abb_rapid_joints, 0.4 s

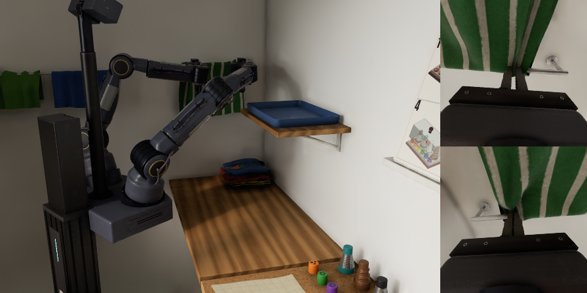R joints 8 43 36 53 46 38 96, 705 -35 576, 55 83 9, -83 55 1, 1. L joints -63 43 -27 71 -91 97 -83, 528 81 577, 54 83 9, -84 55 0, 8. Torso joints 587. Base. Camera -754 -1337 729, 69 67 -27, 69 -72 -1
T_ROB_R: MoveAbsJ [7.9,42.9,36.1,52.6,46.2,37.6,95.6], vmax, fine, tool0;
T_ROB_R: g_MoveTo 1.5;
T_ROB_L: MoveAbsJ [-62.7,42.9,-27.2,71.4,-91.1,96.7,-83.0], vmax, fine, tool0;
T_ROB_L: g_MoveTo 7.7;
Set_torso [586.5];
Set_base [0.0,0.0,0.0];

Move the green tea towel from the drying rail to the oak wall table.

T_ROB_R: MoveAbsJ [7.4,43.2,35.9,52.2,45.9,37.6,95.7], vmax, fine, tool0;
T_ROB_R: g_MoveTo 0.0;
T_ROB_L: MoveAbsJ [-62.4,42.8,-27.4,71.5,-91.3,96.5,-83.0], vmax, fine, tool0;
T_ROB_L: g_MoveTo 0.0;
